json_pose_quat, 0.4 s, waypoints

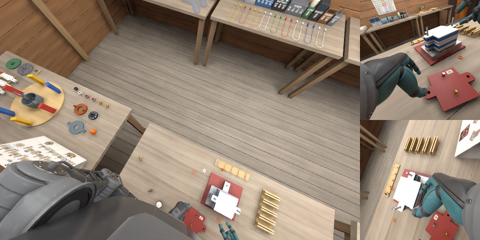R 44 -319 172, 56 65 -52, 22 -72 -66, 32, tips 15 14 125, 15 78 125, 6 44 75, -10 40 66. L -11 -121 62, -6 -36 -93, -98 18 -1, 30, tips 15 -16 124, 15 -77 125, 7 -44 74, -10 -40 66. Base. Camera 208 24 995, 30 15 -94, 44 -90 0
{"right": {"position": [0.044, -0.319, 0.172], "rotation": [0.373, -0.872, 0.008, -0.316], "gripper": 0.032, "thumb": [0.015, 0.014, 0.125], "index": [0.015, 0.078, 0.125], "middle": [0.006, 0.044, 0.075], "ring": [-0.010, 0.040, 0.066]}, "left": {"position": [-0.011, -0.121, 0.062], "rotation": [0.140, 0.627, -0.756, 0.125], "gripper": 0.030, "thumb": [0.015, -0.016, 0.124], "index": [0.015, -0.077, 0.125], "middle": [0.007, -0.044, 0.074], "ring": [-0.010, -0.040, 0.066]}, "base": [0.000, 0.000, 0.000]}

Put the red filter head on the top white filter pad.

{"right": {"position": [0.003, -0.301, 0.136], "rotation": [0.304, -0.878, -0.247, -0.277], "gripper": 0.026, "thumb": [0.015, 0.019, 0.125], "index": [0.015, 0.072, 0.125], "middle": [0.006, 0.043, 0.074], "ring": [-0.010, 0.040, 0.065]}, "left": {"position": [-0.036, -0.120, 0.051], "rotation": [0.163, 0.627, -0.749, 0.140], "ring": [-0.010, -0.040, 0.065]}}
